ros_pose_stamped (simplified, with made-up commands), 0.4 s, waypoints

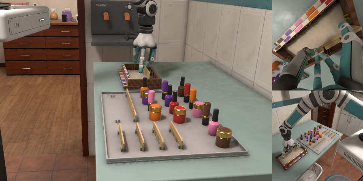R 506 436 69, 0 0 -100, 98 22 0, 2, tips 0 -7 146, 89 -29 145, 6 8 147, -7 8 148, -99 -32 140. Base. Camera 570 -847 394, -7 94 -33, 100 9 3
pose: {position: {x: 0.5059, y: 0.4361, z: 0.0689}, orientation: {x: -0.625, y: -0.781, z: 0.000, w: 0.002}}
gripper: {position: 0.0024}
thumb: {thumb_x: 0.0000, thumb_y: -0.0072, thumb_z: 0.1461}
index: {index_x: 0.0888, index_y: -0.0293, index_z: 0.1447}
middle: {middle_x: 0.0058, middle_y: 0.0078, middle_z: 0.1469}
ring: {ring_x: -0.0066, ring_y: 0.0084, ring_z: 0.1480}
little: {little_x: -0.0993, little_y: -0.0325, little_z: 0.1403}
base: {forward: 0.0000, left: 0.0000, turn_left: 0.000}

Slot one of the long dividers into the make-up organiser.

pose: {position: {x: 0.5064, y: 0.4358, z: 0.0657}, orientation: {x: -0.625, y: -0.781, z: -0.004, w: 0.009}}
gripper: {position: 0.0000}
thumb: {thumb_x: -0.0010, thumb_y: 0.0026, thumb_z: 0.1402}
index: {index_x: 0.0888, index_y: -0.0294, index_z: 0.1446}
middle: {middle_x: -0.0018, middle_y: -0.0021, middle_z: 0.1392}
ring: {ring_x: -0.0015, ring_y: 0.0033, ring_z: 0.1446}
little: {little_x: -0.0996, little_y: -0.0327, little_z: 0.1406}
base: {forward: -0.0001, left: 0.0002, turn_left: 0.000}
